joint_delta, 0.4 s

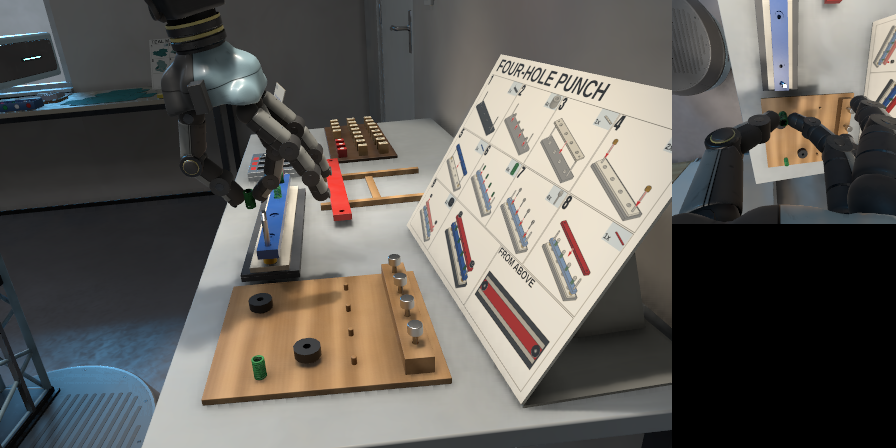R joints 26 37 2 117 21 24 -43, 616 -197 152, 11 14 -98, 99 -1 11, 9, tips 0 -18 176, 30 95 176, 0 15 178, -30 95 176. Torso joints 590. Base. Camera 768 -801 360, -7 91 -40, 100 4 -8

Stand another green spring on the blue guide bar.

R513524562514541488496491t500505499i500500500m500492497r500500500 B500500500
